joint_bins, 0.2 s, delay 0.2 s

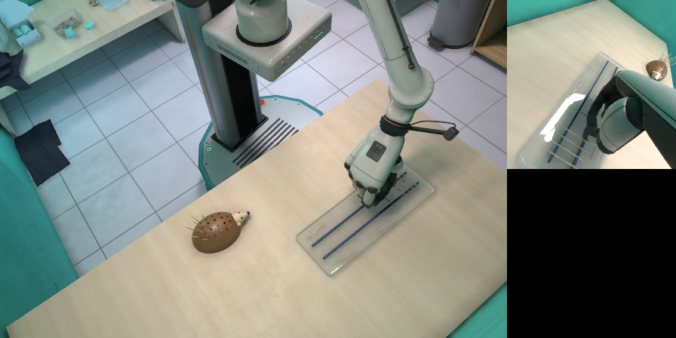R joints 10 37 104 -61 48 114, 630 -203 9, 14 10 -99, -9 -99 -12, 0, tips 25 59 154, 27 74 156, 9 62 98, -14 57 88, -30 57 79. Torso joints 520. Base. Camera 821 -728 954, -44 34 -83, 73 68 -11

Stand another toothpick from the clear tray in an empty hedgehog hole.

128 127 123 131 133 120 1 128 128 128 128 128 128 128 127 129 128 128 128 127 128 129 128 128 128 128
